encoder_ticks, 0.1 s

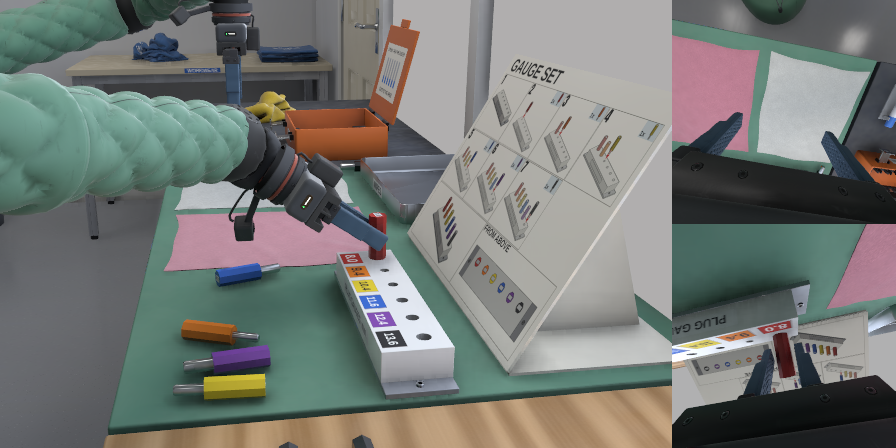R joints 103 52 -108 122 -144 63 -95, 818 -189 69, 82 6 -57, -7 100 0, 29. L joints 107 54 -89 119 105 -97 66, 643 221 180, 0 0 -100, 0 100 0, 110. Torso joints 467. Base. Camera 692 -1043 362, 9 95 -31, 100 -10 0
3223,2635,814,3434,411,2764,968,29,3265,2663,1030,3406,3248,940,2803,110,467,0,0,2048

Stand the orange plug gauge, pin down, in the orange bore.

3230,2638,818,3441,420,2769,964,29,3265,2663,1030,3407,3248,940,2803,110,467,0,0,2048
